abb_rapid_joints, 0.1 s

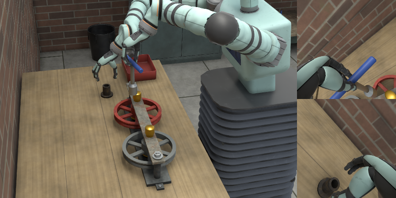R joints 87 54 -80 102 74 -79 100, 580 -131 85, -1 0 -100, 100 0 -1, 57, tips 12 5 104, 18 74 105, 3 74 105. L joints 125 61 -93 112 109 -94 120, 516 114 277, 0 -1 -100, -98 -21 0, 10, tips 12 -27 107, 18 -50 107, 2 -49 106. Torso joints 217. Base. Camera 741 1433 970, -18 -83 -53, -98 21 0
T_ROB_R: MoveAbsJ [86.5,54.1,-80.0,102.0,73.8,-79.3,99.6], vmax, fine, tool0;
T_ROB_R: g_MoveTo 56.7;
T_ROB_R: Set_thumb [12.4,4.7,104.5];
T_ROB_R: Set_index [18.2,74.0,105.1];
T_ROB_R: Set_middle [2.9,73.8,105.4];
T_ROB_L: MoveAbsJ [124.9,60.7,-92.9,112.1,109.0,-94.0,119.8], vmax, fine, tool0;
T_ROB_L: g_MoveTo 10.0;
T_ROB_L: Set_thumb [12.0,-27.0,106.7];
T_ROB_L: Set_index [18.2,-49.9,106.5];
T_ROB_L: Set_middle [1.7,-49.4,105.6];
Set_torso [217.2];
Set_base [0.0,0.0,0.0];

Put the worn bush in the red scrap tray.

T_ROB_R: MoveAbsJ [86.0,53.2,-81.6,101.5,71.3,-77.5,100.6], vmax, fine, tool0;
T_ROB_R: g_MoveTo 57.0;
T_ROB_R: Set_thumb [12.5,4.4,104.4];
T_ROB_R: Set_index [18.2,74.2,105.1];
T_ROB_R: Set_middle [3.0,74.0,105.4];
T_ROB_L: MoveAbsJ [120.9,71.3,-91.2,113.7,106.8,-91.2,108.7], vmax, fine, tool0;
T_ROB_L: g_MoveTo 0.0;
T_ROB_L: Set_thumb [12.5,-51.1,98.9];
T_ROB_L: Set_index [17.3,-39.4,103.0];
T_ROB_L: Set_middle [3.8,-36.0,98.8];
Set_base [0.1,-0.2,0.0];
